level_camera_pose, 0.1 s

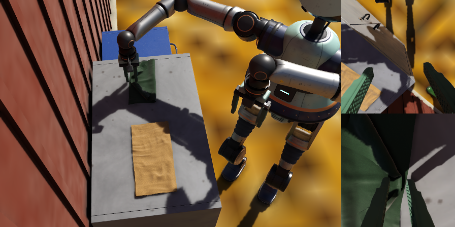R -172 1156 989, 1 100 0, -100 1 -7, 26. L 235 904 618, 0 100 0, 82 0 -58, 80. Camera 1178, 0 82 57, 100 0 0
R457789497501600500400501493026 L559726404500600500582500442080

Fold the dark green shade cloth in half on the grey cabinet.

hold
